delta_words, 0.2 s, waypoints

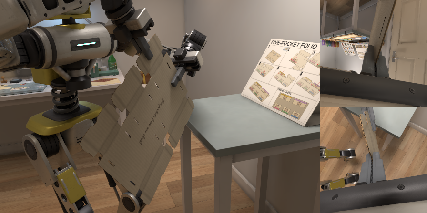R -41 94 708, 38 84 39, 81 -10 -58, 1. L 28 194 786, -45 53 -72, 81 -10 -58, 1. Camera 1191, -2 33 95, 100 6 0

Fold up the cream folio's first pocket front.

R left 17 down 5 away 13 tipaway 1 ccw 1 tipleft 2 close 1 L right 0 tipnear 7 cw 8 tipright 11 close 1
